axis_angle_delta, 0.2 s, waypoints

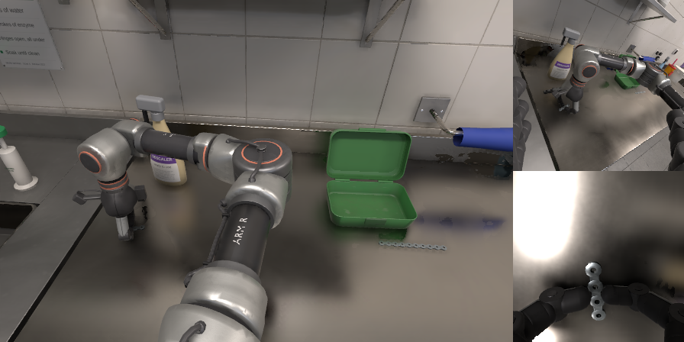R 579 -195 0, 1 0 -100, 99 -13 0, 8, tips 0 -16 128, 23 100 131, 0 10 129, -23 100 132. L 436 108 363, 37 -90 -23, -80 -43 41, 126, tips 0 76 145, 23 -74 147, 0 -74 147, -23 -74 147. Base. Camera -6 -309 602, 73 -27 -63, -33 -94 1

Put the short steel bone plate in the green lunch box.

right position: -0.1 -0.1 0.2; rotation: 0.20 0.97 0.13 0.4; gripper: 0.0; thumb: 0.0 0.3 -0.1; index: 0.0 -0.6 0.5; middle: 0.0 -0.5 -0.1; ring: 0.0 -0.7 0.5
left position: 0.0 0.0 0.0
